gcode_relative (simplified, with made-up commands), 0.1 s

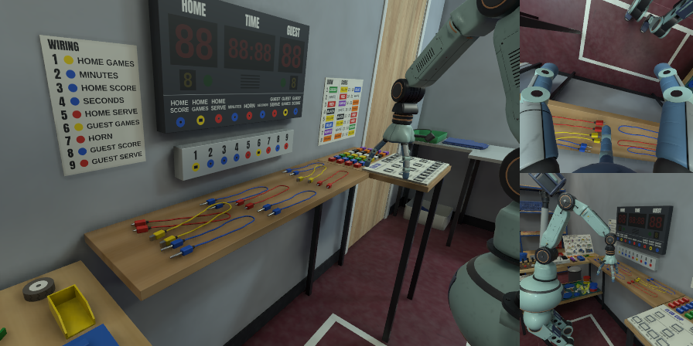R 376 -157 988, 0 0 -100, 0 100 0, 142, tips 0 -82 147, 71 41 147, -71 41 147. Base. Camera -144 762 1262, 78 -55 -32, -56 -82 5

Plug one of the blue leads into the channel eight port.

M100 (thumb) 0.0 0.8 0.0
M100 (index) -3.8 -1.8 1.0
M100 (middle) 3.8 -1.8 1.0
